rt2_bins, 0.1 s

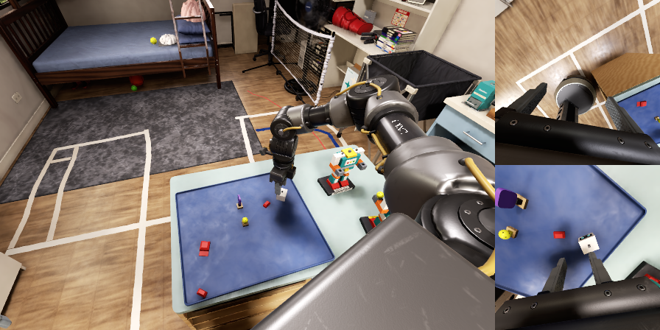R 500 -454 100, -5 -2 -100, 45 -89 0, 42. L 399 320 299, 0 -1 -100, 48 -88 1, 110. Base. Camera 117 -45 780, 58 -39 -72, -56 -83 0

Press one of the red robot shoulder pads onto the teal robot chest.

0 131 138 118 129 126 118 158 128 128 128 128 128 128 0 128 128 128
